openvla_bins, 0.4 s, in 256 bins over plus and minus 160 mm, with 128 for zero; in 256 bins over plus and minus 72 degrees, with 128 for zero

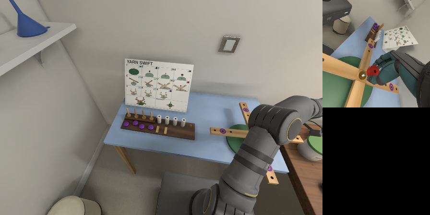R 477 94 611, -1 65 76, -90 -33 27, 28, tips 12 18 104, 18 59 105, 3 59 105. Base. Camera 683, 0 -65 -76

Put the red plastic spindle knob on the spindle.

127 138 138 127 129 127 42 128 128 128 128 128 128 128 128 128 128 128 128
